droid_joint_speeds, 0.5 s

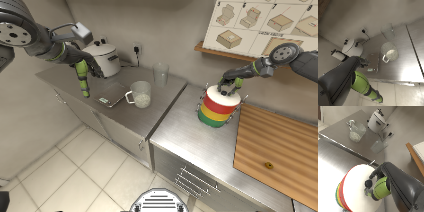R joints 111 64 -106 87 116 -60 -29, 533 -316 204, 0 0 -100, 69 73 0, 19, tips 15 23 125, 15 69 126, 6 44 64, -10 42 57, -22 41 51. L joints 97 56 -57 121 79 -104 58, 433 231 317, 0 0 -100, -100 0 0, 96, tips 15 12 123, 21 -106 124, 4 -106 125, -13 -107 122, -28 -104 102. Torso joints 441. Base. Head 0 46. Camera 110 6 541, 69 0 -72, 0 -100 0

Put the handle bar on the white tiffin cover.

[0.08, -0.01, 0.05, -0.04, 0.01, -0.12, 0.06, 0.77, 0.000, 0.006, 0.002, 0.000, -0.005, 0.000, 0.000, 0.000, 0.012, 0.000, -0.001, 0.010, 0.001, -0.002, 0.009, 0.00, 0.00, 0.00, 0.00, 0.00, 0.00, 0.00, 0.00, 0.000, 0.000, 0.000, 0.000, 0.000, 0.000, 0.000, 0.000, 0.000, 0.000, 0.000, 0.000, 0.000, 0.000, 0.000, 0.000, 0.000, 0.000, 0.000, 0.00, 0.00]
